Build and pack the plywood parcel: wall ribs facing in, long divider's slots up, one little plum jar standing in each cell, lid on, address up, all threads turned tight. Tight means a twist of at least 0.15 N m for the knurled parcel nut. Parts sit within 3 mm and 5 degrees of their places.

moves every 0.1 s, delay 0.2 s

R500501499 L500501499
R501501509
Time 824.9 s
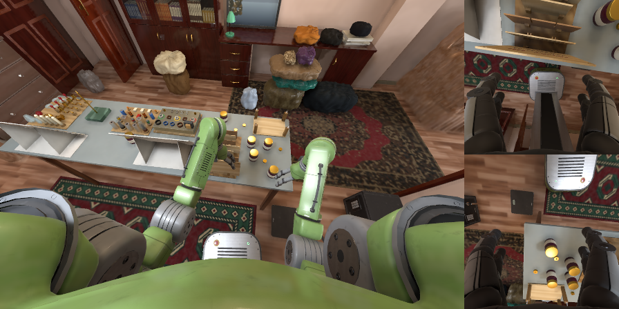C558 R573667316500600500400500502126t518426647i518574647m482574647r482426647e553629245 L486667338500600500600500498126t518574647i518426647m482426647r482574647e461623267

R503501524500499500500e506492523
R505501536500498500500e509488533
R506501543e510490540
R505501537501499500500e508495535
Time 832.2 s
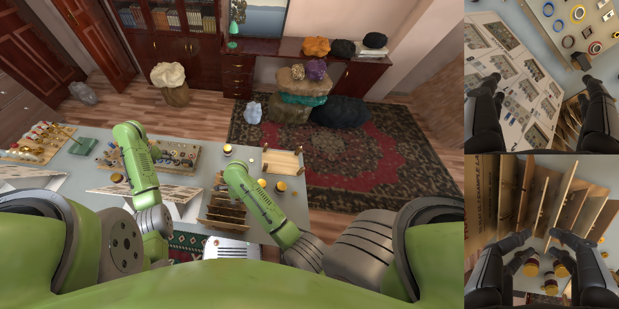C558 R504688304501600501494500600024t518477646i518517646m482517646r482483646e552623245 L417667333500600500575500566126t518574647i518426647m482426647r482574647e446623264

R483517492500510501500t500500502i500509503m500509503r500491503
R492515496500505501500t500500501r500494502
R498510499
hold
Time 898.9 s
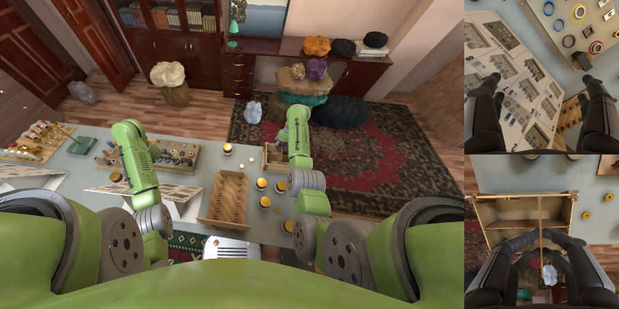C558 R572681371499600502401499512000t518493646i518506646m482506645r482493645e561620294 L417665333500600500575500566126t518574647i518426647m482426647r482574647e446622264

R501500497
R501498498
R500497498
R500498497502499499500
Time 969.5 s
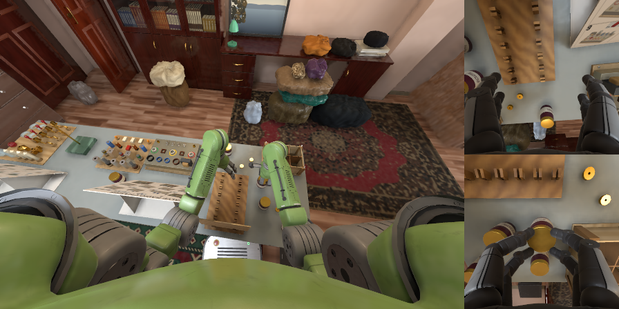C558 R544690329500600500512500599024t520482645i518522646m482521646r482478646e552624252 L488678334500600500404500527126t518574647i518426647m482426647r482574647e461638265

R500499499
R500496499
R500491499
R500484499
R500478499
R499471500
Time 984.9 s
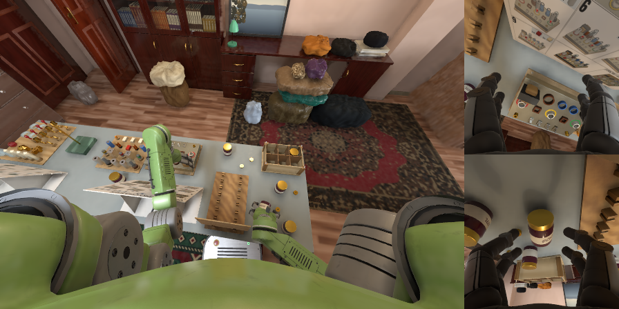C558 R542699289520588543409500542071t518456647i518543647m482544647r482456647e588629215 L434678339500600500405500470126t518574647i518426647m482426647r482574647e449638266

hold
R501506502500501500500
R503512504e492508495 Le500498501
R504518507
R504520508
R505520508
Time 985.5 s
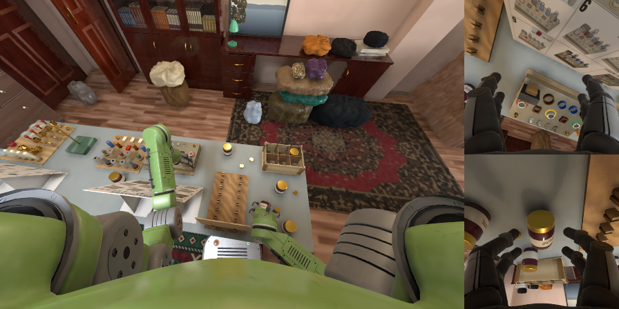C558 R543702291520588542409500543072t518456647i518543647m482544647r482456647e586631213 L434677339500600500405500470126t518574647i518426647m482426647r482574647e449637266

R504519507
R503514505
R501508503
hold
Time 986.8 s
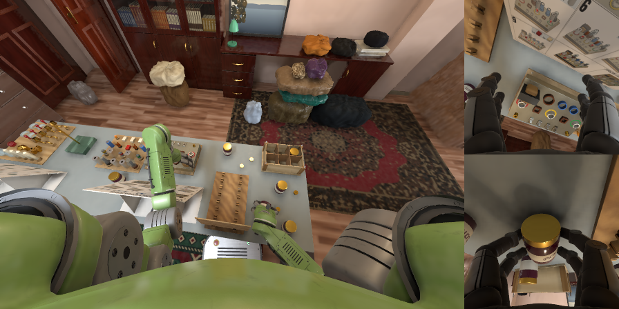C558 R545710295520588542410500543051t518467647i518533647m482533647r482468647e580633212 L434677339500600500405500470126t518574647i518426647m482426647r482574647e450637266

R499468500496496495500m500475492r500524492
R499475500491492491500t500520494i500471491m500487496r500513496 L500501499
R499486501487488487500t500517496i500476493m500498500r500501501
R498496502484486484500t499514496i500479494m500502501r500497501
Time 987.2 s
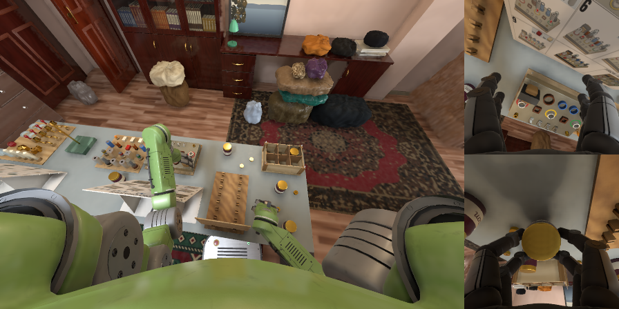C558 R545699295522589540408506539048t519468646i518532646m482518643r482483643e579632212 L434677339500600500405500470126t518574647i518426647m482426647r482574647e449637266

R498500503482484483500t499512497i500482495m500505501r500494502
R498502503480484484500t499511498i500484496m500506502r500493502
R498503502479484485500t500510498i500485497m500506502
R498505502479484485500i500484496m500496498r500505498
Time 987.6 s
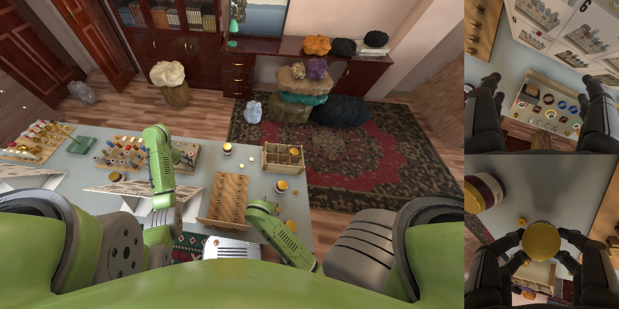C558 R545697295535590525407532515048t519468646i518532646m482521644r482479644e571636222 L434677339500600500405500470126t518574647i518426647m482426647r482574647e450637266

R498506502478484486500t500511497m500493497
R498507502478485488500t500512497i500483496m500493498r500507498
R499507502477485489500
R499507501476486489500m500497500r500502500
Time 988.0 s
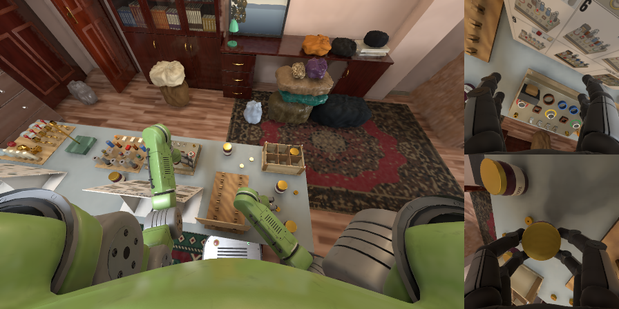C558 R545699295548587509414549486048t519468646i518532646m482521644r482479644e564639230 L434677339500600500405500470126t518574647i518426647m482426647r482574647e450637266

R499507501476486490500
R498507502476487491500t500510498i500484496m500498500r500501500e477495528
R498507502475487492500e476488530 Le500498500
R499506502474488493500i501485497m500499500
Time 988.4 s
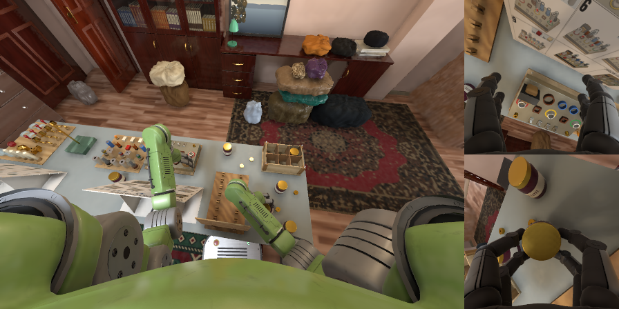C558 R544701295561579492428551452048t519468646i518532646m482520644r482480644e555639241 L434677338500600500405500470126t518574647i518426647m482426647r482574647e450637266

R500506501474489494500r500500499
R499506501474490495500i501486497
R499505501474490495500t499509498i501486497m500500499
R499505501475491496500
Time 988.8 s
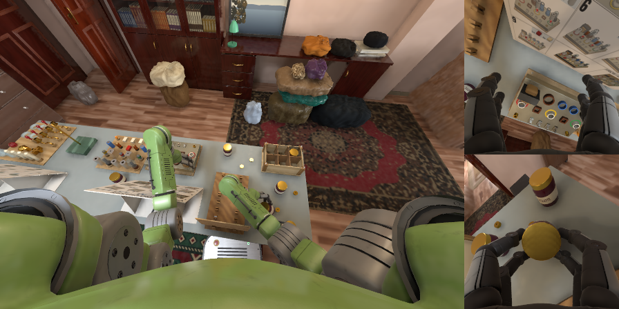C558 R544705296571566477444534425048t519468646i518532646m482520644r482480644e545638254 L434679338500600500405500470126t518574647i518426647m482426647r482574647e450639266

R500504500477493497500t500510497i501485496m500499499r500501500
R500503500484496499500t500511497i501483495m500497499r500502500
R500502500491498500500t500512497i501483495m500496499r500503500
R500502499496499500500t500513497i501482495m500496499r500504499
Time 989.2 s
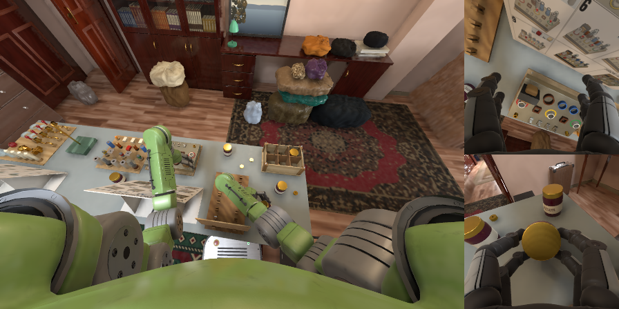C558 R544706296579549464456505410048t518468646i518532646m482521644r482479644e534634268 L434679338500600500405500470126t518574647i518426647m482426647r482574647e450638265

Ri501482495m500496499r500505499
Ri501482495
R501501500i501482495
hold
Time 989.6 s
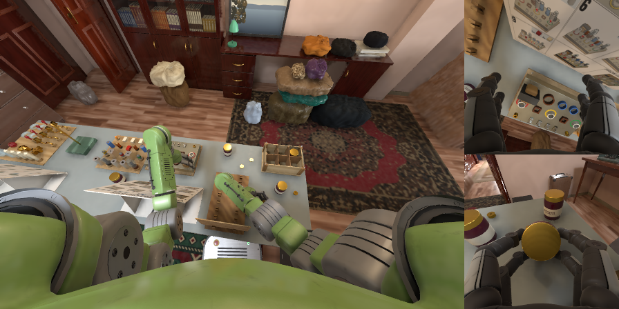C558 R544706296580547462457499410048t519468646i518532646m482520644r482480644e533634269 L434679338500600500405500470126t518574647i518426647m482426647r482574647e450638265

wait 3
Ri501482496r501503499
R501502499
hold
hold
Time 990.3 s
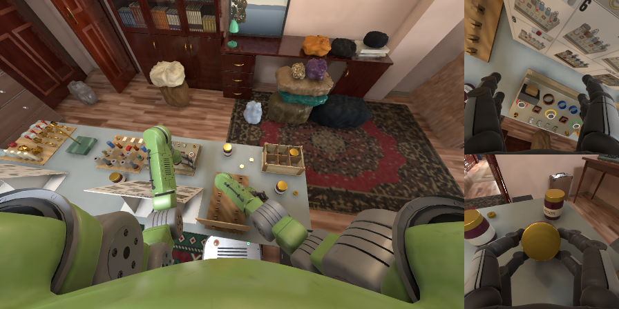C558 R544706296580547462457500410048t519468646i518532646m482520644r482480644e533634269 L434679338500600500405500470126t518574647i518426647m482426647r482574647e450638265

hold
R501501500502500505500
R501502499504500511500e516500482
R502502498505500513500
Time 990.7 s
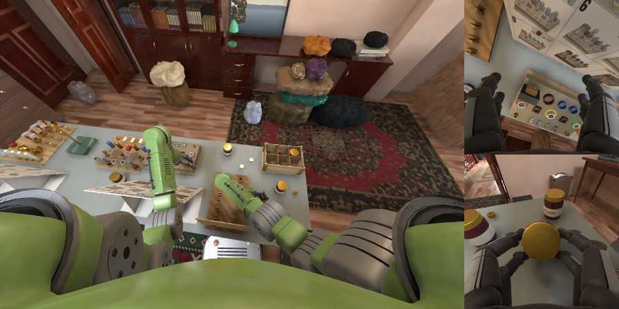C558 R544707296579549463457499410048t519468646i518532646m482520644r482480644e534634268 L434679338500600500405500470126t518574647i518426647m482426647r482574647e450638265

R502502498506500513500
R502502498505500513500
R502501499505500514500
R502502499505500514500
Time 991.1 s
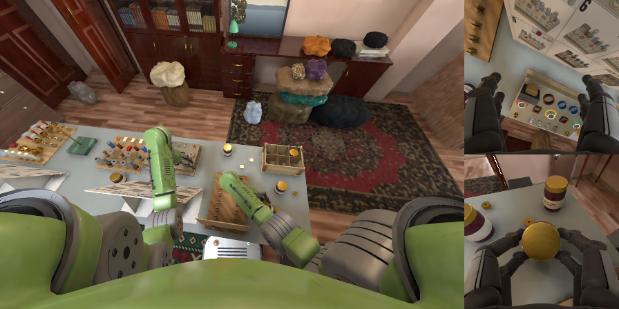C558 R544708296567566467458498409048t519468646i518532646m482520644r482480644e542637258 L434679338500600500405500470126t518574647i518426647m482426647r482574647e450639266

R502502499505500512500i501482496m501497500r501504499
R501504499503500507500i501482496m501497500r501504499
R500507499i501482496m501498500r501503499
Rt499512498i501483496m501498500r501502500e498487503
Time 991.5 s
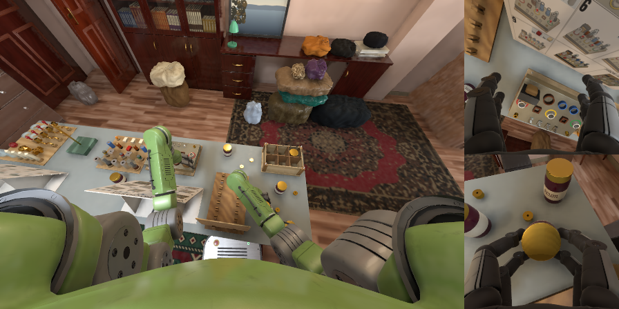C558 R544709296556578471458497409048t519468646i518532646m482520644r482480644e548639252 L434679338500600500405500470126t518574647i518426647m482426647r482574647e450639266

R500507499t499511498i501483496m501499500r501500500
Ri501483496m501499500r501500500e499488501
Rt499510498i501484497m501500500r501499500
Ri501484497m501500500r501499500e501492500
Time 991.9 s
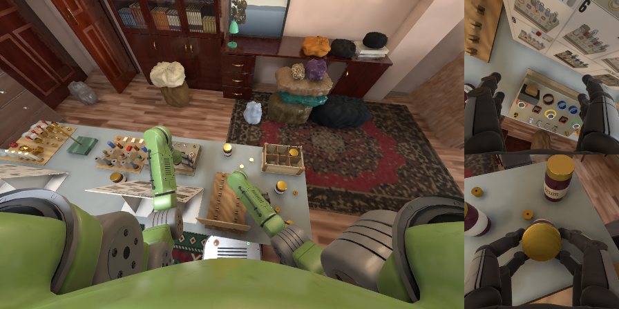C558 R544709297556578472458497409048t519468646i518533646m482519644r482481644e548638252 L434679339500600500405500470126t518574647i518426647m482426647r482574647e450639266

Ri501484497m501500500r501499500
Ri502484497m501499500r500501500
R501505498500501501500t500508499i501487498m501499500
Rt500503500i500496500m501500500r500501500
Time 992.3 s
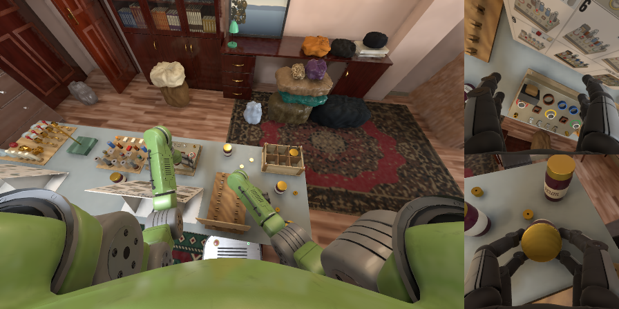C558 R544710297556578472458497409049t518468646i518533646m482520644r482480644e548636252 L434679339500600500405500470126t518574647i518426647m482426647r482574647e450639266

R501505498500500501500t500499500i500501500m500501500r500499500
Rt500499500i500501500m500502500r500498500
Rt500498500i500501500m500503500r500497500
Rt500498500i500501500m500503500r500496500
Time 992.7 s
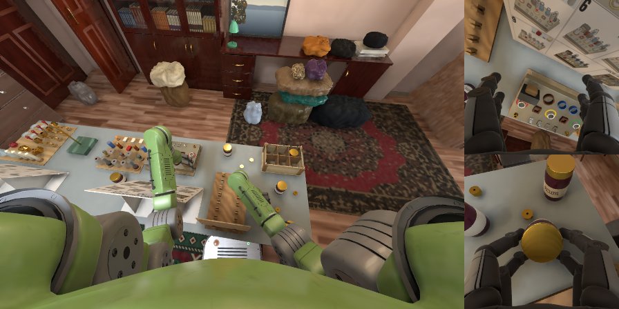C558 R545710296555579471458496409053t519467646i518535646m482520644r482480644e548636252 L434679338500600500405500470126t518574647i518426647m482426647r482574647e450639266

Rt500497500i500502500m500503500
Ri500502500
Rt500501500i500501500m500503501r500497501
Rm500506501r500493501
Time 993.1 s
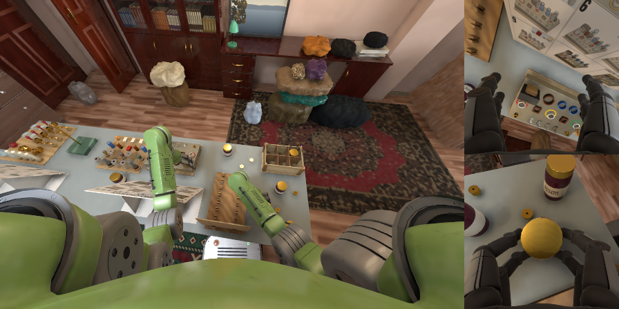C558 R545710296555579472458497409057t519464646i518537646m482524644r482477644e548636251 L434679338500600500405500470126t518574647i518426647m482426647r482574647e450639266

R500501500i500499500m500509501r500491502
R497497501i500498500m500508501r500492501
R493492502m500506501r500495501
R489486505i500498501r500497501
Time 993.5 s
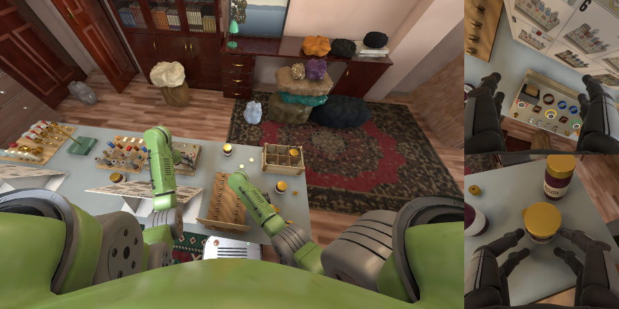C558 R544710296555579471458497409056t519465646i518537646m482530645r482470645e548636252 L434679338500600500405500470126t518574647i518426647m482426647r482574647e450639266

R487481506r500498501
R485478508
R486479507
R491480504500500501500
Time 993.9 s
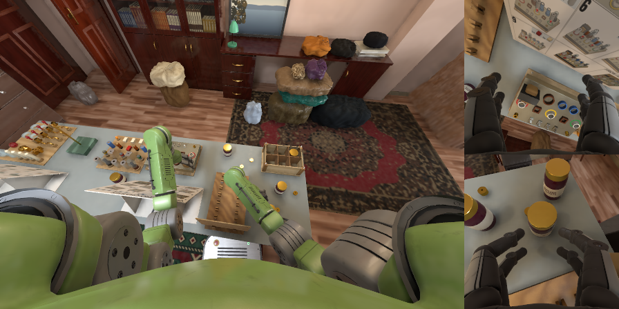C558 R539703298555579472458497409054t519465646i518535647m482534646r482465646e546634254 L434679338500600500405500470126t518574647i518426647m482426647r482574647e450639266

R498482500500499503500
R505484497502496510500
R510487495505493518500
R514493493507490525500
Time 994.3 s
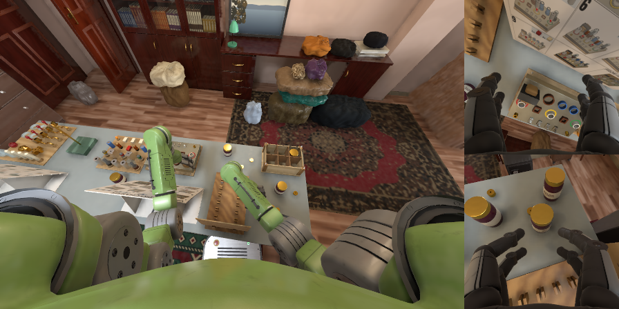C558 R537694300550582474461495408053t519465646i518535647m482534646r482465647e547628252 L434679338500600500405500470126t518574647i518426647m482426647r482574647e450639265

R516499492509488528500
R515505493510487528500
R513508494510487526500
R510509496509490519500t500499500
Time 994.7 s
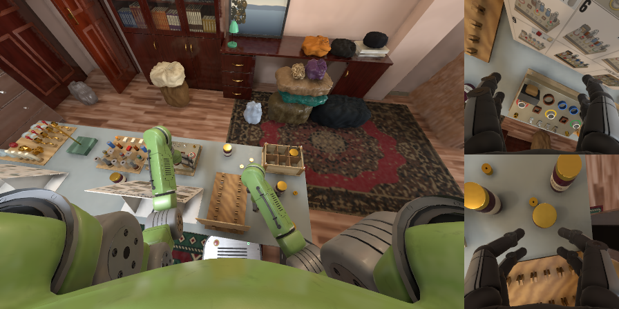C558 R541693298518598490478495403053t519466646i518535647m482534646r482465647e557633232 L434679338500600500405500470126t518574647i518426647m482426647r482574647e449639266

R505508497506494510500
R502505499503498504500
R501503499501499501500
hold
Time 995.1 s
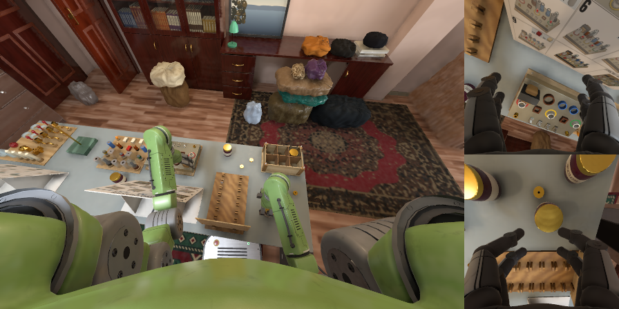C558 R543696297500600500488500401054t519465646i518535647m482534646r482465647e557634222 L434679339500600500405500470126t518574647i518426647m482426647r482574647e450639266

hold
hold
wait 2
R499501499
hold
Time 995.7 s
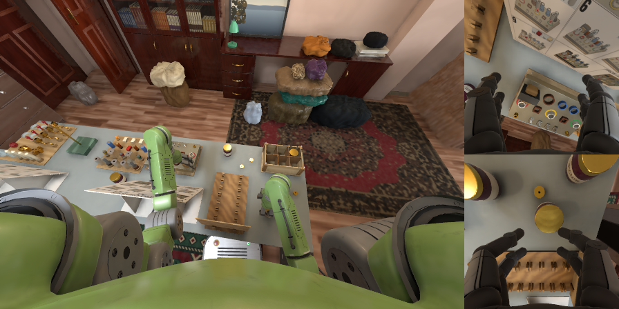C558 R543696297500600500488500401054t519465646i518535647m482534646r482465647e557634221 L434679339500600500405500470126t518574647i518426647m482426647r482574647e450639266

R500500499
hold
hold
R508499495
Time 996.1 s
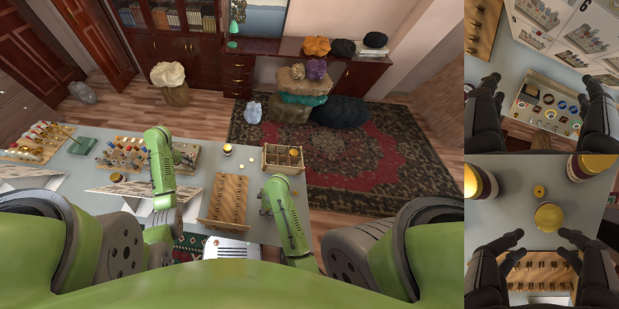C558 R543696297500600500488500401054t519465646i518535647m482534646r482465647e557634221 L434679339500600500405500470126t518574647i518426647m482426647r482574647e450639266

R515497491
R519498488
R518501488
R513503492
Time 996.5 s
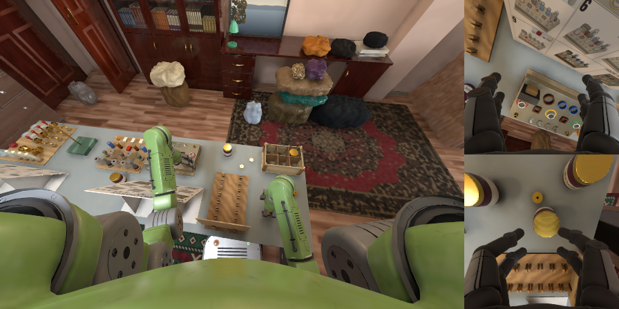C558 R548695294500600500488500401054t519465646i518535647m482534646r482465647e555633217 L434679338500600500405500470126t518574647i518426647m482426647r482574647e450639266

R507504496
hold
hold
hold
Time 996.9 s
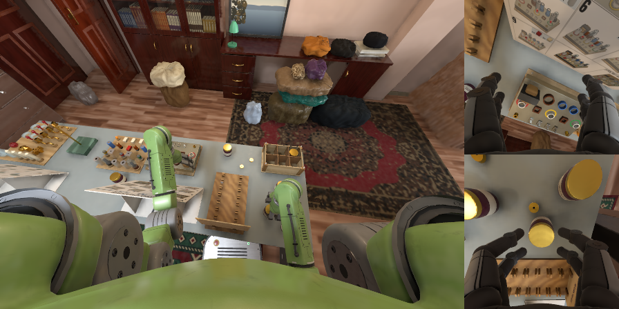C558 R552696292500600500488500401054t519465646i518535647m482534646r482465647e553633215 L434679339500600500405500470126t518574647i518426647m482426647r482574647e450639266

R500506499
R501511498
R501513498
R501511500
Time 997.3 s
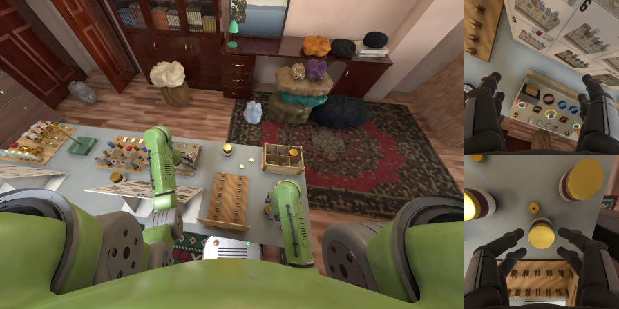C558 R552698292500600500488500401054t519465646i518535647m482534646r482465647e553633215 L434679339500600500405500470126t518574647i518426647m482426647r482574647e450639266

R500509500
R500506499
hold
hold
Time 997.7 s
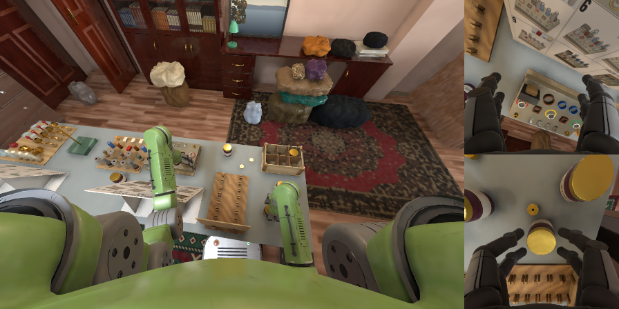C558 R552701292500600500488500401054t519465646i518535647m482534646r482465647e553634215 L434679339500600500405500470126t518574647i518426647m482426647r482574647e450639266

R500501499
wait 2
R499501500t500505500i500494499m500495500r500505500
R498501500t500511500i500488499m500489500r500511500
Rt500512500i500488500m500488500r500512500
Rt500502500i500497500m500497500r500504500
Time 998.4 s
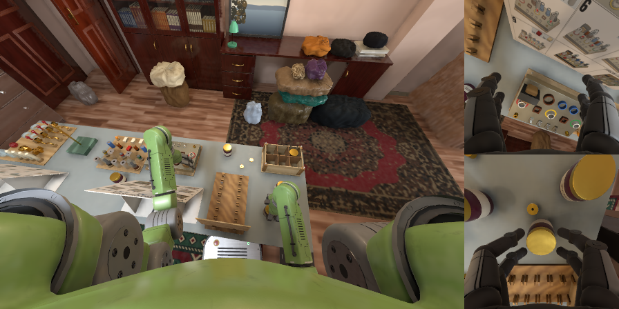C558 R551701292500600500488500401044t519470646i518529646m482530646r482470647e554634215 L434679339500600500405500470126t518574647i518426647m482426647r482574647e450639266

Rt500508497i500487496m500488496r500513496
Rt500515495i500478492m500480493r500521492
Rt500516495i500477492m500479493r500522492
Ri500478492
hold
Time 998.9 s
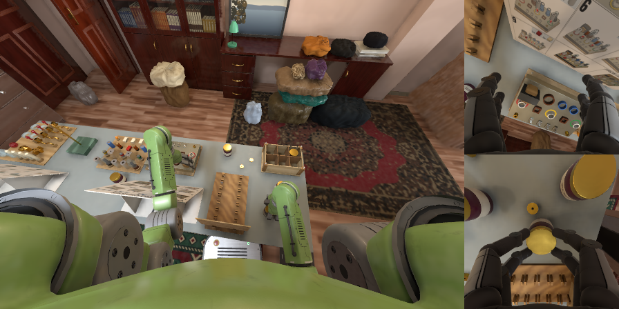C558 R551702292500600500488500401032t519476646i518524646m482523645r482476646e554634215 L434679339500600500405500470126t518574647i518426647m482426647r482574647e450639266

Rt499513496m500482494r500520493
Ri500479493
hold
R500496499i500480493m500483494r500519494
R500493499
R500494500
hold
R500499499
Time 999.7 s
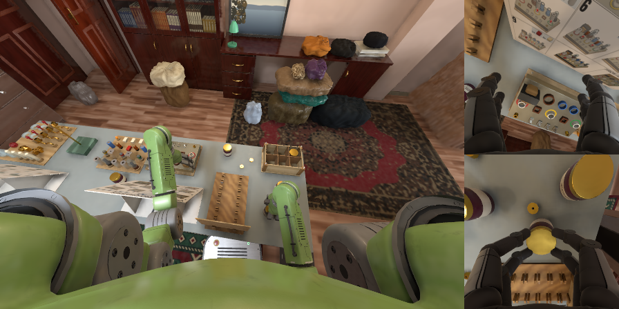C558 R551700292500600500488500401032t519476646i518524646m482523645r482476646e554634215 L434679339500600500405500470126t518574647i518426647m482426647r482574647e450639266

Rt500516494i500476491m500479492r500523491
Rt500518494i500474490m500476491r500525490
Rt500518493i500472488m500475490r500527489
hold
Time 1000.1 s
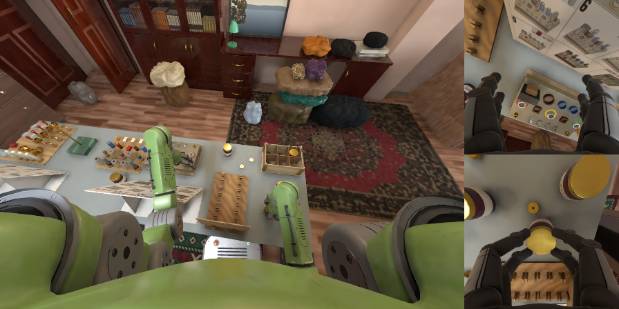C558 R551699292500600500488500401032t519476646i518524646m482523645r482476646e554634215 L434679339500600500405500470126t518574647i518426647m482426647r482574647e450639266

R500496499i500473489m500476491
R500490499
R500483499
R500477500t499517494r500525490
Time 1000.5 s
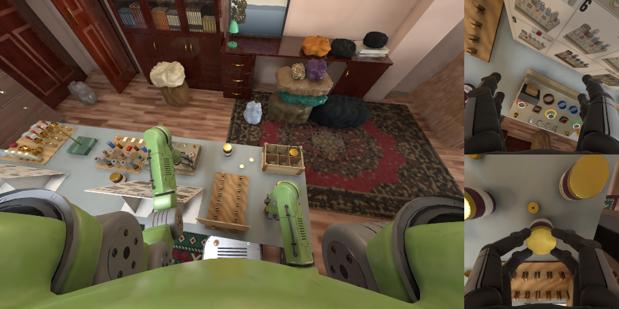C558 R551697292500600500488500401032t519476646i518523646m482522645r482477646e554633215 L434679339500600500405500470126t518574647i518426647m482426647r482574647e450639266

R500471499e500496502
R500466500e500497504
R500464500
R499465503
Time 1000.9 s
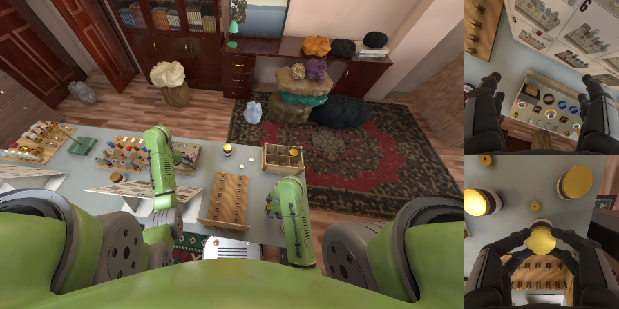C558 R551686292500600501488500401032t519476646i518523646m482522645r482477646e554632215 L434679339500600500405500470126t518574647i518426647m482426647r482574647e450639266

R495470511
R491476520
R487485532
R483492542
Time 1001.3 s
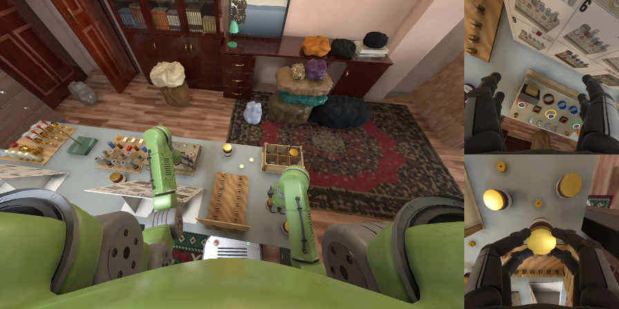C558 R549673297500600500488500401032t519476646i518523646m482522645r482477646e554628222 L434679339500600500405500470126t518574647i518426647m482426647r482574647e450639266

R481496549
R482497552
R486498553
R490497553
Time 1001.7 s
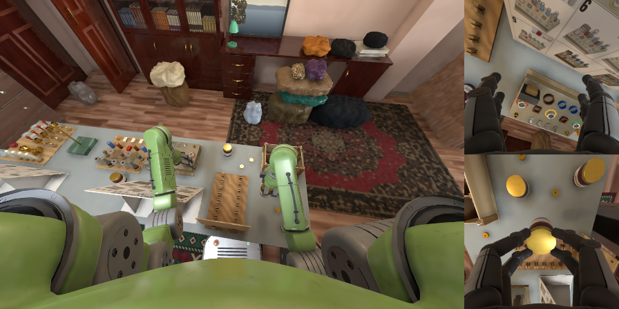C558 R542670316500600499488499401032t519476646i518523646m482522645r482477646e553628243 L434679338500600500405500470126t518574647i518426647m482426647r482574647e450639266

R497497553
R504498554
R513499552
R521499550
